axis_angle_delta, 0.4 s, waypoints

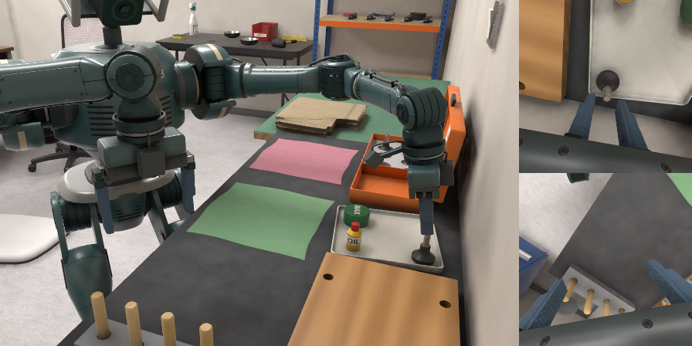R 474 -78 161, 0 0 -100, 0 100 0, 110. L 611 376 84, 15 13 -98, -64 77 0, 29. Base. Camera 1051 -230 494, -78 46 -42, 50 86 1

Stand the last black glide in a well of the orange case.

right position: 0.0 0.0 0.0
left position: 0.0 0.3 -2.8; rotation: 0.14 -0.25 -0.96 0.1; gripper: 2.4
base: 0.0 0.0 0.0
